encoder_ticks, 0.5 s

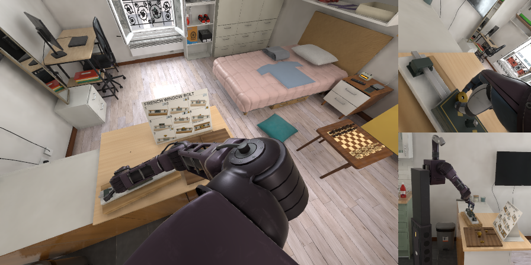R joints 41 6 -80 66 5 -64 82, 507 46 111, 0 -1 -100, 100 -9 0, 12, tips 14 24 104, 12 59 105, 5 38 53, -9 35 47, -18 35 43. Torso joints 919. Base. Head -48 55. Camera 99 -55 809, 38 -43 -82, -74 -67 0
2519,2114,1132,2798,2107,1317,2977,12,14,24,104,12,59,105,5,38,53,-9,35,47,-18,35,43,919,0,0,2048,1503,2673

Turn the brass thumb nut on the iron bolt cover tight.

2666,2213,917,2795,2505,1738,2440,13,13,23,104,12,57,105,5,38,53,-9,36,47,-18,35,43,919,0,0,2048,1503,2673
